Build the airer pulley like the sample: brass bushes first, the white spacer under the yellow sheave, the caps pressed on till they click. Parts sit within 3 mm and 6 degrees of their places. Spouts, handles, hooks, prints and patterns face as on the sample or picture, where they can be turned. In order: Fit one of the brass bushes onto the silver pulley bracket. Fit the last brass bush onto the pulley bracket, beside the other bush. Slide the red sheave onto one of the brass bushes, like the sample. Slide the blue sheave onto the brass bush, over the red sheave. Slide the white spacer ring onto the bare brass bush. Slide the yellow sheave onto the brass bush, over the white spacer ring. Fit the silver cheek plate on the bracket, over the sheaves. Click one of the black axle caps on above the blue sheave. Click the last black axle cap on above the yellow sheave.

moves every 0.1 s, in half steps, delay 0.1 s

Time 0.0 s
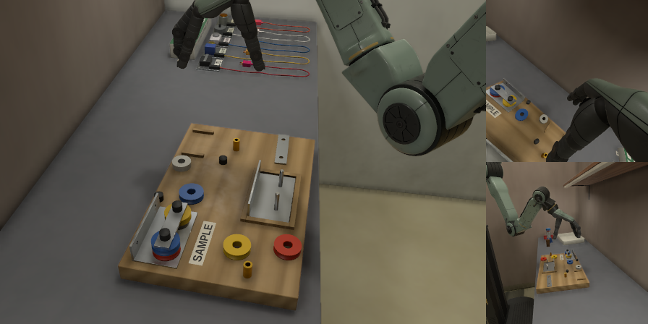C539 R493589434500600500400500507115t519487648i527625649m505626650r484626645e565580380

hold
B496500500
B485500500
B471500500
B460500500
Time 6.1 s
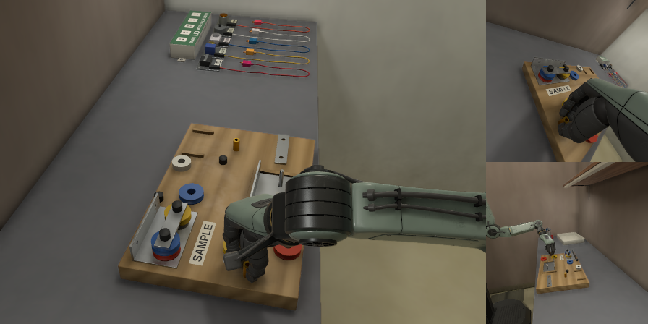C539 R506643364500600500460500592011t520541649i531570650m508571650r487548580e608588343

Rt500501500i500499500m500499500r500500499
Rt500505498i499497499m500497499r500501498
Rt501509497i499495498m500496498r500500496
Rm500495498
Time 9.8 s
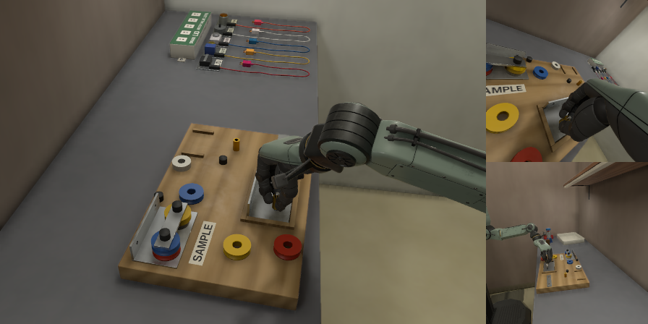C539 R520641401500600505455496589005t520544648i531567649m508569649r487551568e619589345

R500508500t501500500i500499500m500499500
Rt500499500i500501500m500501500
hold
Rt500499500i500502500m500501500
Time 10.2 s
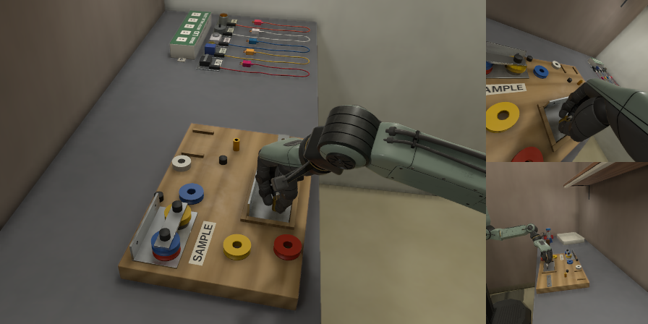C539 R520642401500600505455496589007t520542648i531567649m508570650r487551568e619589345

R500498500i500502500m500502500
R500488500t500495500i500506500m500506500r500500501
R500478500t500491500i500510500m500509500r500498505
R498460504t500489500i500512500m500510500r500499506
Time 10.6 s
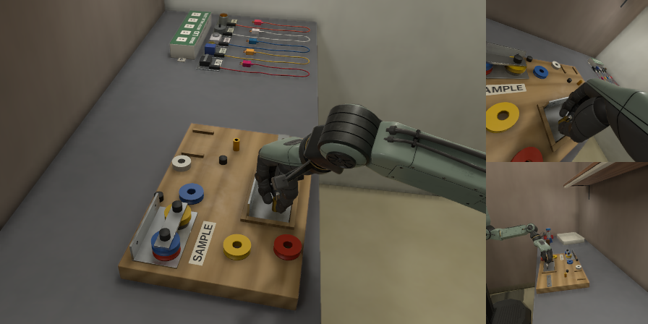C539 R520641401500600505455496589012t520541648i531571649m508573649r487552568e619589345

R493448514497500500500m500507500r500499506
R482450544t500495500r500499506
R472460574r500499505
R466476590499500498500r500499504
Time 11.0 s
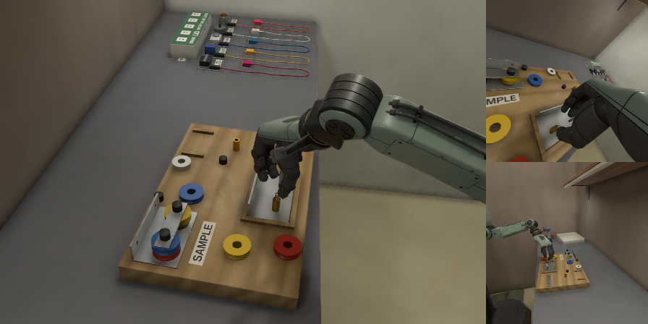C539 R519631405500600504455496589033t519530648i531582649m508583649r487550575e615589346

R463490595
R463496595498500501500
R464498594498500501500
R464502594
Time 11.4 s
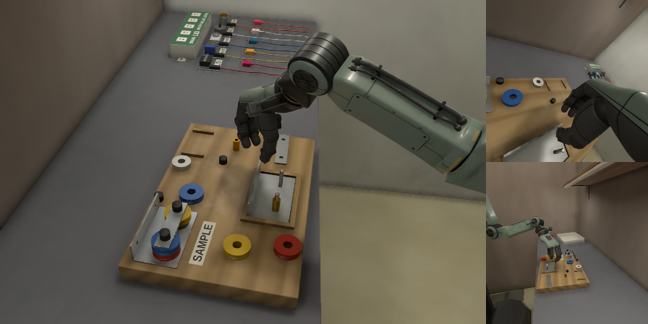C539 R511628425500600502455499589035t519529648i531582649m508583649r487549579e601586356

R463508592500500500500
R470518579
R477526556500500503500
R488526532
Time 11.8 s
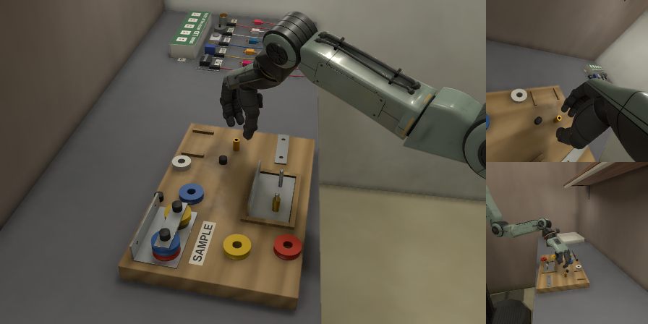C539 R503630445501600500455500589035t519529648i531582649m508583650r487549579e589581368

R495522512501500502500
R500514500
hold
R499502498
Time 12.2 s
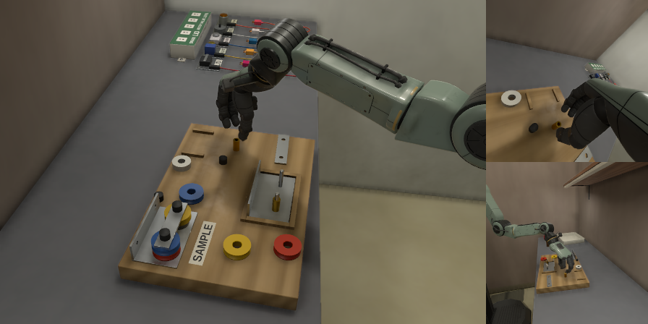C539 R501635450500600500455500589035t519529648i531582649m508583649r487549579e587579371

hold
R500504500t500501500m500499500
R500520497t500504500i500497500m500495500
R500538497t500508500i500493500m500492500
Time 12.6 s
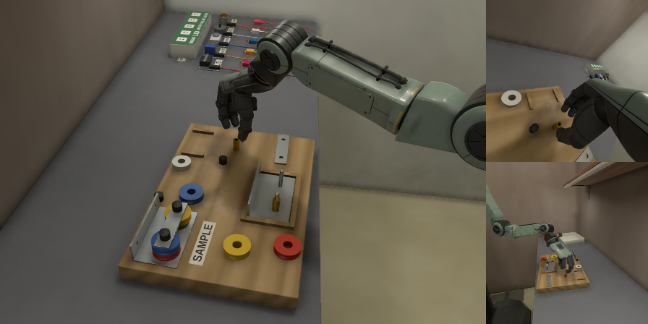C539 R501635449500600500455500589034t519529648i531582649m508583649r487549579e587579371

R499540498t500510500i500490500m500490500
R499532498t500510500i500490500m500490500
R500520500t500508500i500496500m500495500
R500510500t500502500i500496500m500496500
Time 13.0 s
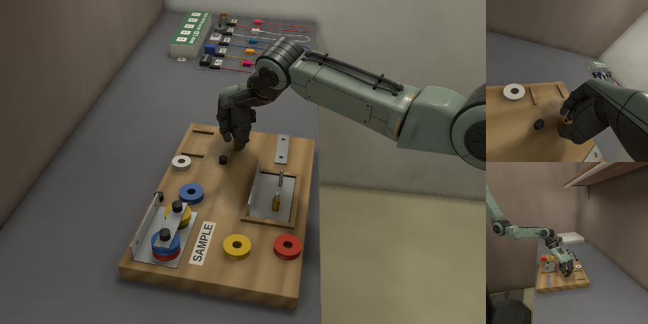C539 R501643449500600500455500589014t519539648i531573650m508572650r487549579e586579371

Rt500499500i500501500m500499500
Rt500502499i499499500m500498499r500500499
R500500500r500500496
Ri500498500m500498499
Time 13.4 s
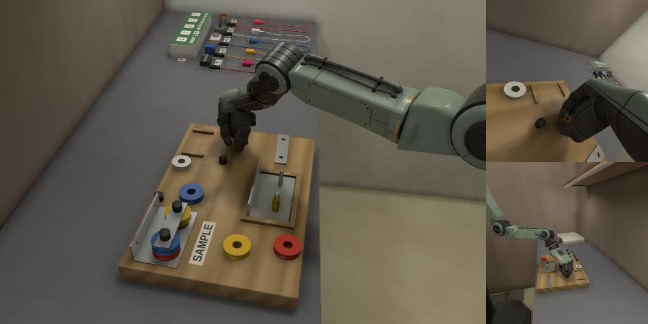C539 R501644449500600500455500589010t520541648i531571650m508569650r487549579e586579371

Rr500500496
Rr500501497
hold
R500494500t500503500r500501498
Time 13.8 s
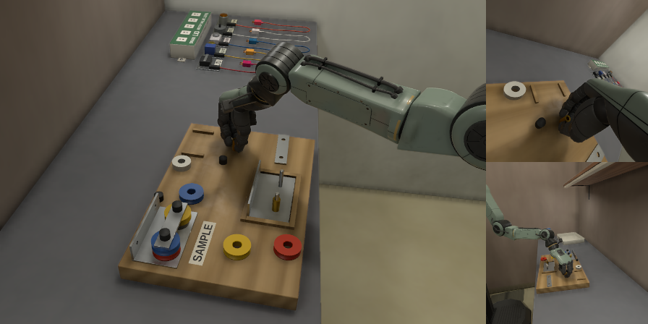C539 R501644449500600500455500589008t520542648i531569650m509569649r487549574e586579371

R500486500
R502470496m499498500
R508456491t500503499i499498500m499497500
R521448472t500504499m500496499
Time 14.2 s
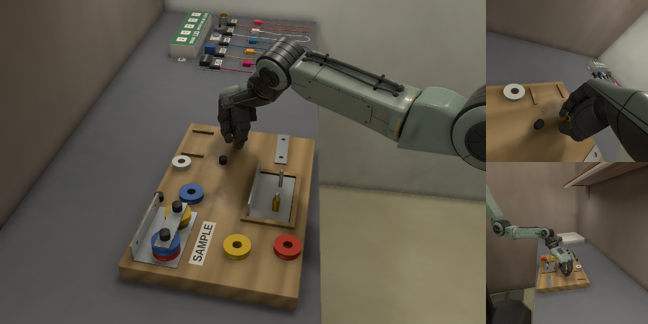C539 R501641449500600500455500589007t520543649i531569650m508569650r487550572e587579371

R535448452t500505498r500500499
R546456437i500498499m500496498r500501498
R552470429499500498500t500506498i500497499m500495498r500501497
R555484426t500507498
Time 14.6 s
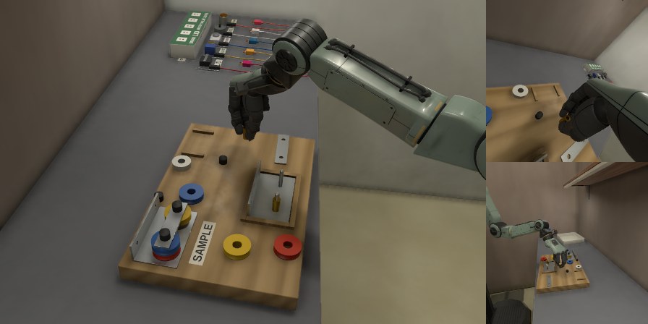C539 R508630440499600501455499589006t520543648i530569650m508568650r487550571e595584363

R554492428t500509498i499496499m499494498r499501498
R548498436
R540500448r500501499
R527502464t499507498i500497499m500496498r500500499
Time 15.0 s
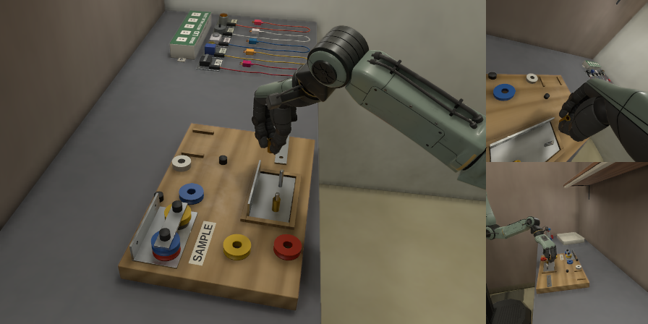C539 R520627424500600501455499589005t520544648i530568650m508567650r486552568e608588353

R515502477t499505498i500498499
R507502489t499503499i500499500m500498499r500499500
R503500497t499502499m500498499r500499502
Rt499503499r500499504
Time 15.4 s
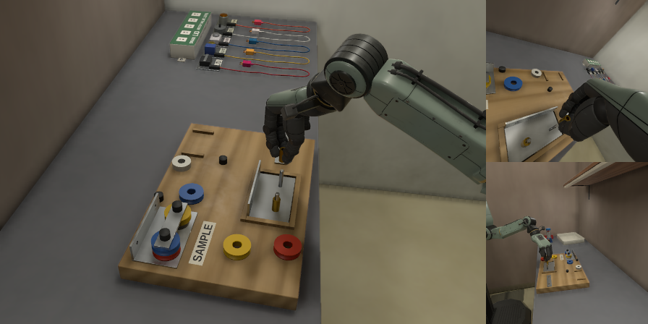C539 R524627418500600500455500589006t520543648i531568650m508567650r486552568e613589349

Ri500499499r500499504
R500502500
R500512497504500505500
R502522493509500511500t500504499m500497499
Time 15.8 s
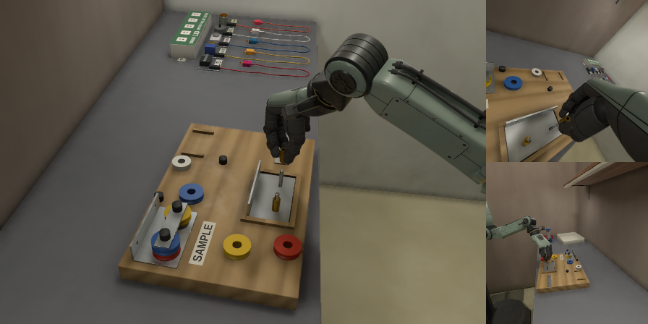C539 R524628418500600500455500589006t519543648i531568649m508568650r486550572e613589349

R502524493t500506499i499499500m500496499
R500518497r500500499
R500514500m500496498r500500498
R498514501t500504498m500497498
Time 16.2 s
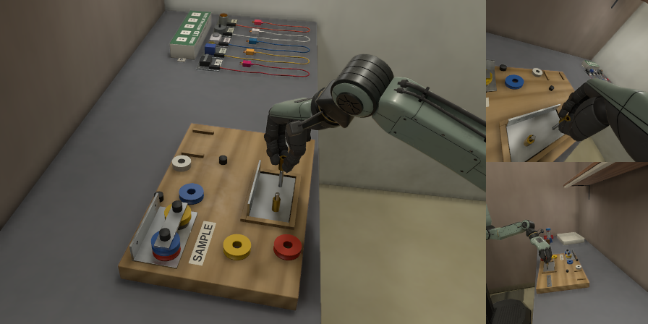C539 R524632417496600504455494589006t519543649i530568650m508568651r486550572e617589346

R500522500t499503499r501500500
R500532500r500500501
R500536500501500502500i500499500r500500502
R500534500
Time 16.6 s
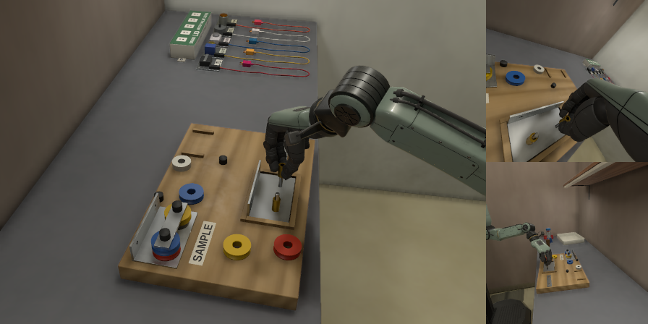C539 R524637417496600504455495589006t519542649i530568650m508568650r487550571e618589346

R500522500t500504499
hold
hold
hold
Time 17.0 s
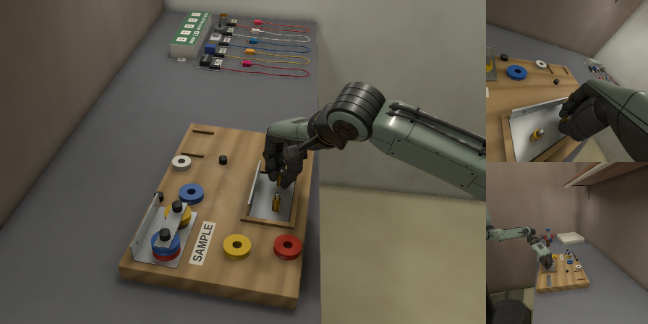C539 R524642418495600504455494589006t519542649i530568650m508568650r486550572e618589346

hold
R500504500t500503499m500498499
R500506500t500501500m500499500
R500506500t500499500i500501500m500501500
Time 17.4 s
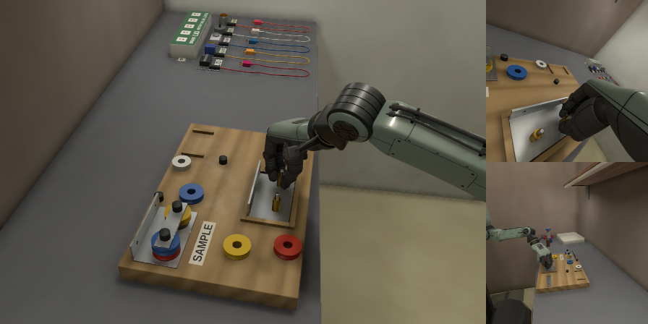C539 R524643418495600504455494589006t519542649i530568650m508568650r486550572e618589346

hold
Rt500499500i500502500m500501500
R500496500t500499500m500501500
R500488500t500497500i500503500m500503500
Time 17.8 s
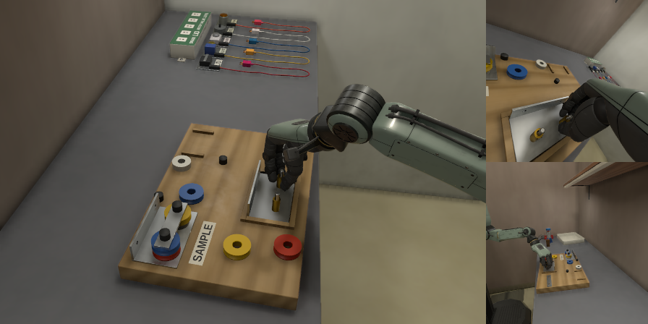C539 R524643418495600504455494589009t519541649i530570650m508569650r486550572e618589346

R502480499t500494500i500507500m500508500r500499502
R500464494499498498500t500491500i500510500m500510500r500499505
R500452484499494498500t500489500i500511500m500511500r500499505
R498456454499492498500t500489500i500511500m500511500r500499504
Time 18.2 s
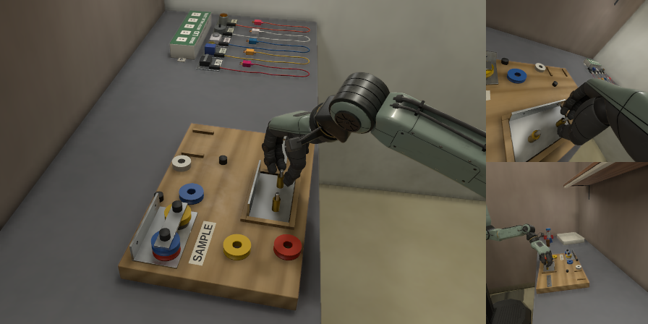C539 R524637417495600504454494589025t519534649i530578650m508578650r486549576e618589346

R500470423497490497500t500489500i500511500m500511500r500500503
R500484408497490497500t500489500i500511500m500511500r500500502
R497494405497490497500t500488500i500511500m500511500
R497502405497488497500t500488500i500511500m500511500
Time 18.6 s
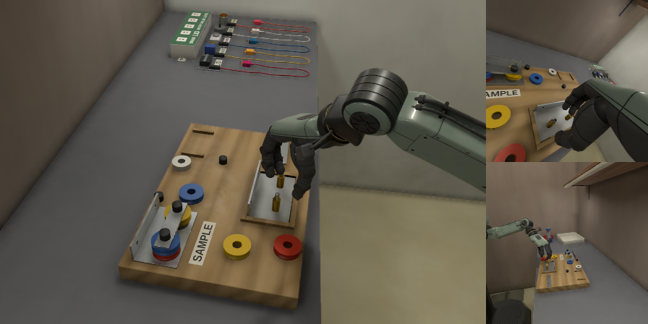C539 R524631400497600503448496585053t519520649i530592650m508592650r486549579e623589343

R497506408496488495500t501493500
R498514420496490495500
R499520438496490498500
R500524463496490498500
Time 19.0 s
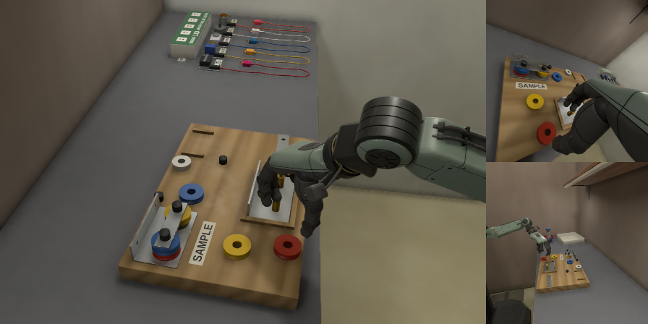C539 R524633381499600502441498581070t520511649i531601650m508601650r486549579e628589342

R500522484
R499514496
R499504498499498498500
hold
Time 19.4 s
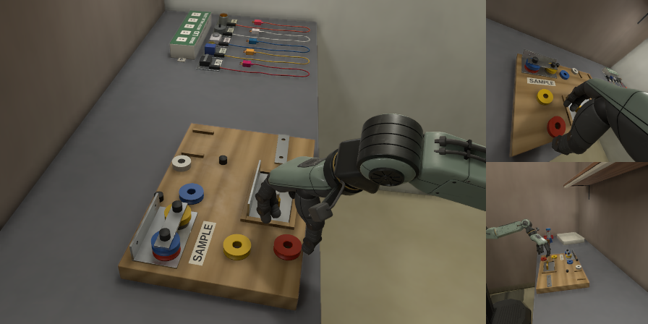C539 R524636378500600500438500578071t520511649i531601650m508601650r486549579e630589342

hold
R500518500t500504500i500498500m500498500
R500536500t500507500i500495500m500495500
R503538500t500510500i500492500m500491500
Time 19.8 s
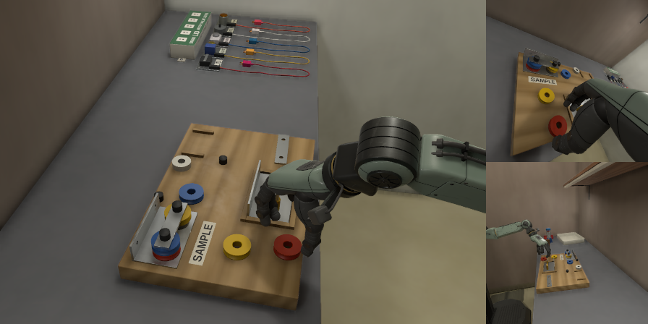C539 R524639378501600500437501578068t520513649i530600650m508600650r486549579e630589342

R502528499t500511500i500490500m500490500
R500518500t500510500i500489500m500489500
R500510500t500499500i500499500m500499500
R500504500t500501499i500500499m500499499r500500499
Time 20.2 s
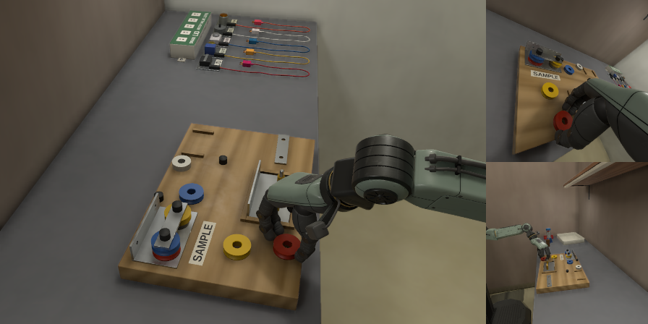C539 R524645378501600500437500578044t520525649i531588650m508588650r486549579e631589342

Rt500505499i500499500m500498499r500500496
Rt500511498i500493499m500493498
Rt500499500i500500501m500499500r500500502
Rt500499500i500501500
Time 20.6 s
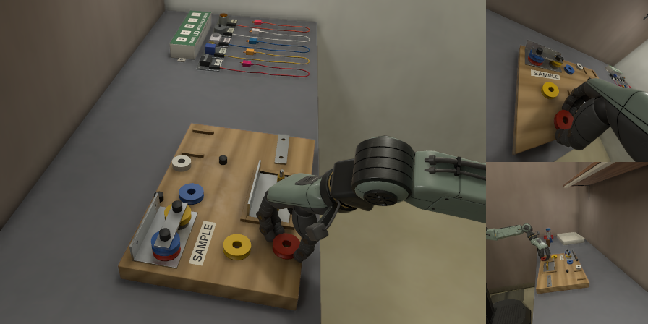C539 R524645378501600500437500578042t520527648i531587650m508587649r486549576e631589342

Rt500504500i500499500m500499500r500500502
Rt500509499i500496499m500497499r500500497
R500494500t500511498i500495499m500496499
R500484500t500509498r500500496
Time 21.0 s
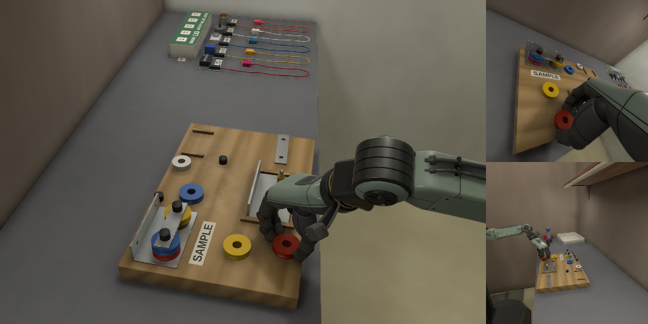C539 R524645377501600500437500578042t520527648i531587650m508588649r486549577e631589342

R500468503500504500500m500495499r500500497
R500452506500508500500t501509499m500494499r500500497
R497434518500510500500r500501497
R494422536500512500500
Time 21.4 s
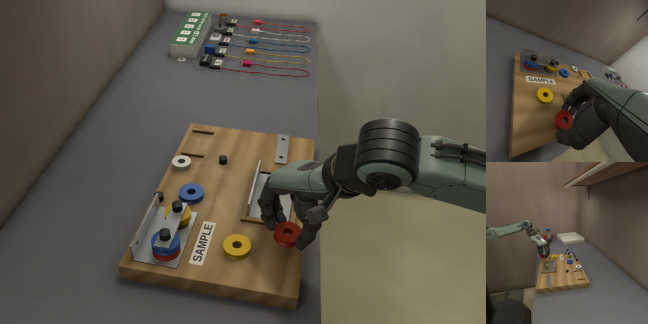C539 R524637379500600500441500580041t520527648i531587650m508587650r487549573e630589342

R490432559500512500500r500501497
R488450576500514500500
R488468576500514500500r500501497
R489484567502512499500
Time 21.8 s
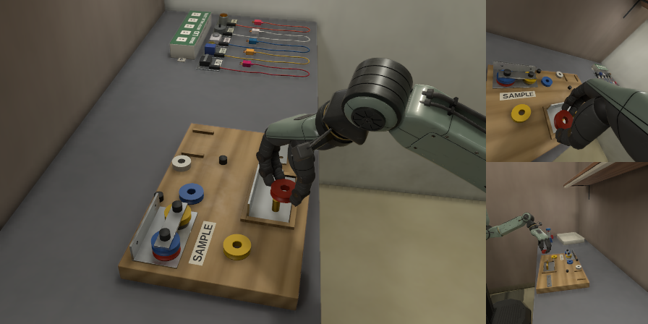C539 R522623392500600500449500586041t520527649i531587650m508587650r486550570e621589344

R493496548502510499500
R496498529502508499500r500501498
hold
R500500503
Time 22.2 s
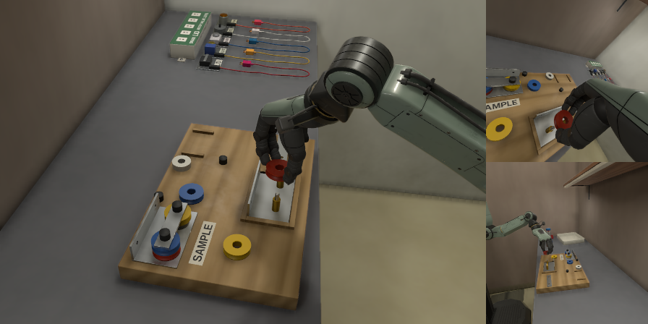C539 R520622401501600500455501589041t520527649i531587650m508587650r486551568e615589346

hold
hold
R500524497500500497500
R499546493500500494500
R500554494
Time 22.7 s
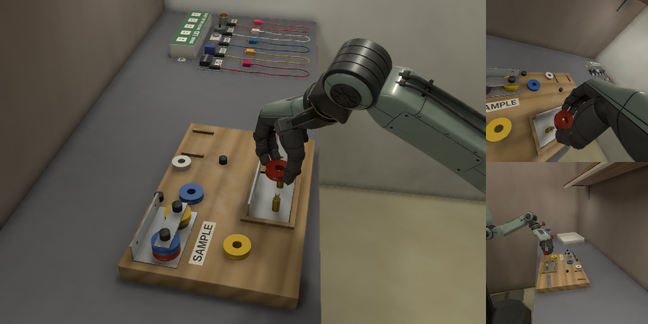C539 R520624401502600500455501589041t520527649i531587650m508587650r486551567e615589346

R499552498502500499500
R500540500
R502526499
R502516499
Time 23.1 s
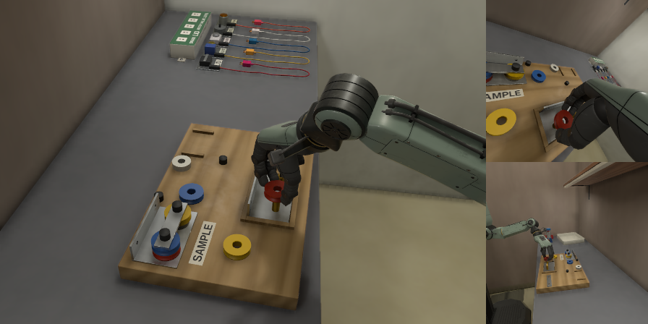C539 R520635401504600501455501589041t520527649i531587650m508587650r486551567e616589346

R500510500
R500506500
R500506500
hold
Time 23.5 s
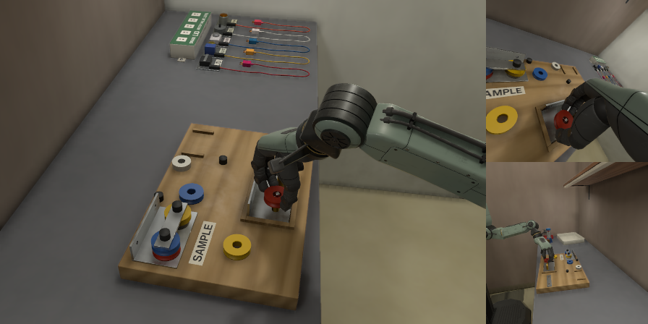C539 R520638401504600501455501589041t520527649i531587650m508587650r486551567e616589346

hold
hold
R500508500
R500518500t502509498
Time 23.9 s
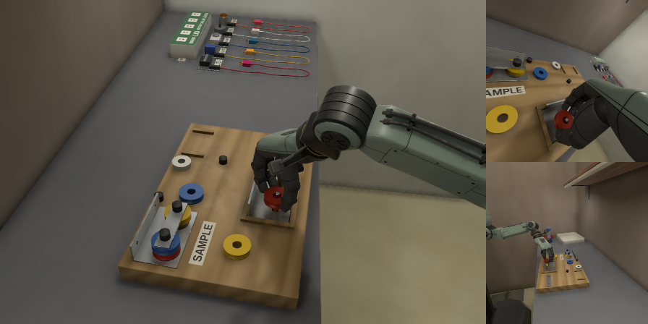C539 R520638401504600501455501589041t520527649i531587650m508587650r486551567e616589346

R500522500
R500520500
R500512500
hold
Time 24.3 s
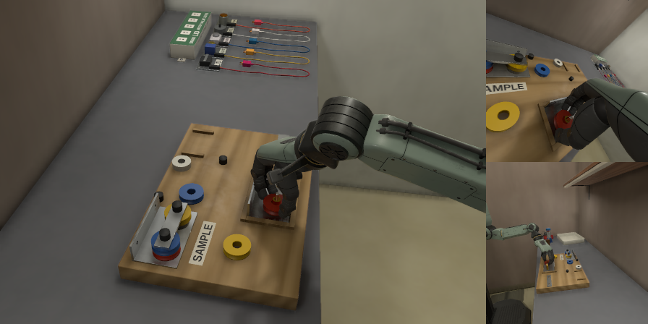C539 R520643401504600501455501589041t521527648i531587650m508587650r486551567e617589346

R500500500
hold
Rt500507499i499497500m500496499
R500502500t500502500i500499500m500499500
R500506500t500499500i500501500m500501500
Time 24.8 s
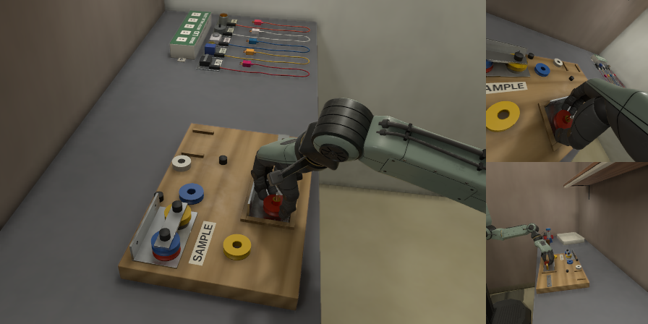C539 R520643401503600501455501589041t521527648i531587650m508587650r486551567e617589346

hold
R500504500t500499500i500501500m500501500
Ri500501500m500501500
R500500500t500497500i500504500m500503500
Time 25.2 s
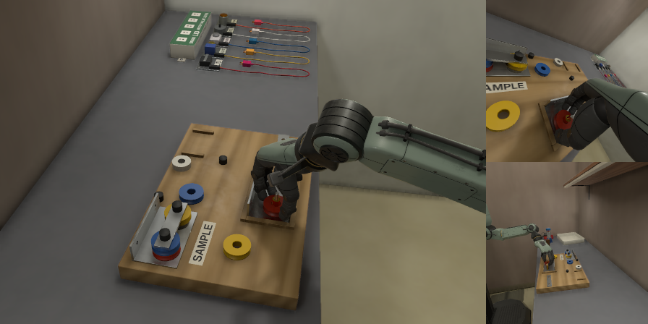C539 R520643401503600501455501589043t521526648i531588650m508589650r486551567e617589346

R500492500t500491500i500509500m500507500r500499504
R500478500t499486500i500514500m500509500r500498506
R497458500t499488500i500517500m500510500r500499506
R489444502t499493500i500514499m500506500r500499507
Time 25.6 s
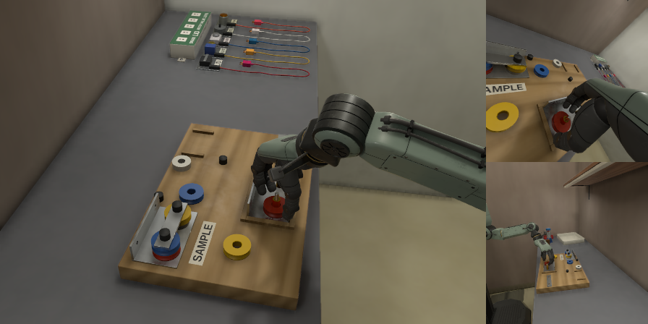C539 R521640401503600501455501589063t520515649i531599650m509597650r486550572e617589346

R457452511498500501500i500502500r500499506
R422470519i500496500r500499505
R402486524i500494501
R397496525501500502500
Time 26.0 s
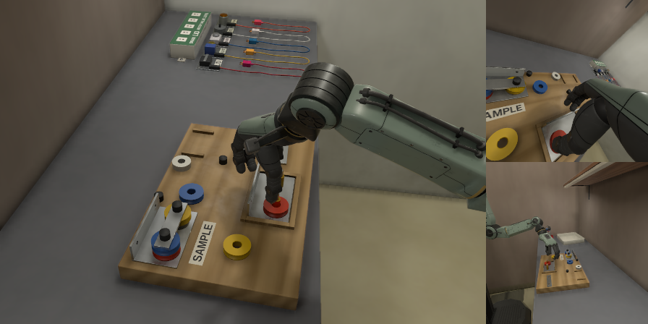C539 R509631404503600500455501589072t519511648i531603650m509601650r486549579e607588349

R400500525500500503500r500500501
R406502522500500503500
R419510519501500504500
R436518515
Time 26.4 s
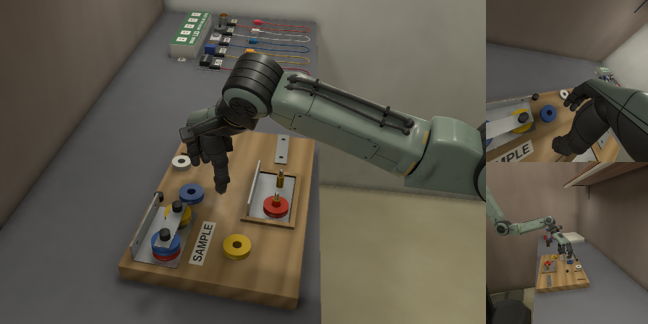C539 R487632409502600500455501589071t519511649i530601650m509601650r486549580e586582356

R461522510
R483522504
R497514500500500503500
R502504499
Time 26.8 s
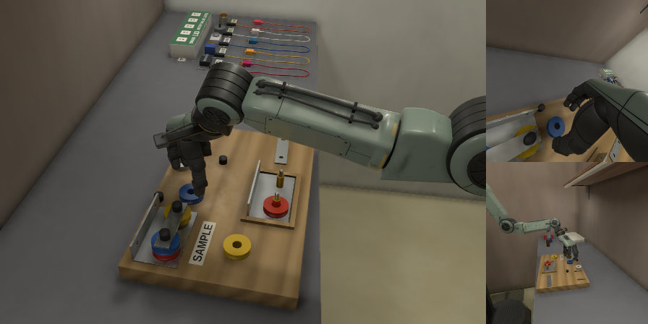C539 R479636411501600500455501589071t519511649i530601650m509601650r486549580e578578358

hold
hold
R500520500t500502500m500498500
R502536499t500506500i500496500m500495500
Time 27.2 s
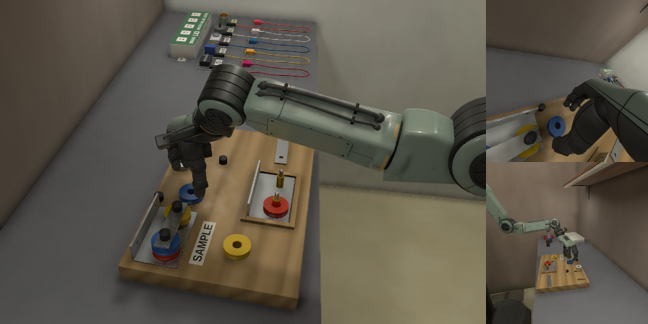C539 R479637411500600500455500589071t519511649i530601650m509601650r486549580e578579358

R502536499t500509500i500492500m500491500
R499528498t500511500i500490500m500490500
R500518500t500511500i500489500m500489500
R500510500t500510500i500493500m500495500
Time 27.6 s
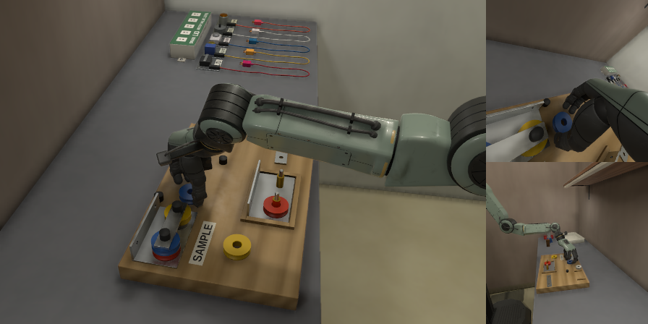C539 R479644410500600500455500589052t520521649i530592650m509591650r486549580e578578358

Rt500502500i500494500m500494500
R500502500t500498500i500498500m500499500
Rt500502499i500498499m500497499r500500498
Rt501508499i500497499m499496499r500500496
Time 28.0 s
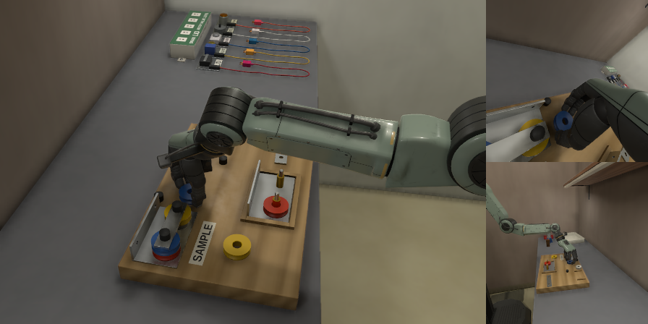C539 R479645410500600500455500589044t519523649i530586650m509586650r486549580e578578358

R500500500t501509499i500496499m499496499
R500494500t500510499i500495500m500494499r500500496
R502484499i500494499r500500497
R504466499t500510498m500493498r500500497
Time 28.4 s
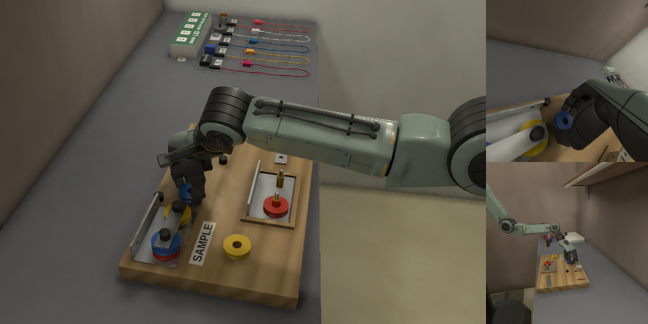C539 R479644410500600500455500589040t520525649i531584650m508586650r487549575e578578358

R511448498i499495499r500501497
R529434494r500501497
R551430488
R575440483r500501497
